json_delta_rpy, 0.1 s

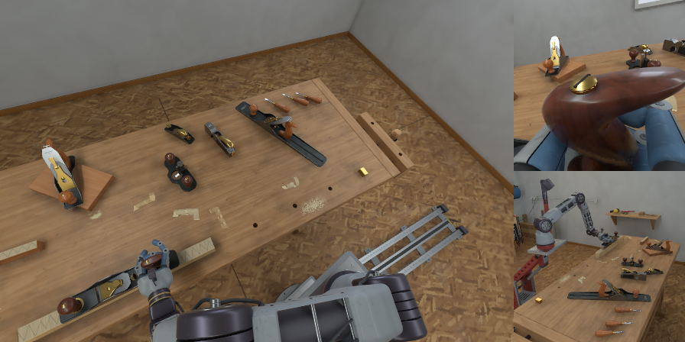R 695 406 133, 95 -17 -28, -21 -97 -12, 0, tips 18 29 95, 18 22 147, -18 -8 114, -18 -15 147. Base. Camera 431 279 948, 32 -37 -87, -61 -78 11

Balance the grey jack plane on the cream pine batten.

{"arm": {"position": {"x": -0.1, "y": 0.1, "z": -1.0}}}
